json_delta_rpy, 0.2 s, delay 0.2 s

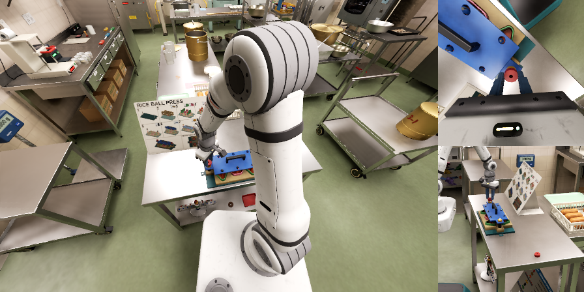R 392 225 116, 0 1 -100, -85 52 0, 29. Camera -1 154 735, 62 3 -78, 5 -100 0

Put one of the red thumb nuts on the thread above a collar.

{"arm": {"position": {"x": 0.4, "y": 0.0, "z": -0.1}, "rotation": {"roll": -0.1, "pitch": 0.2, "yaw": -21.6}, "grip": 0.21}}
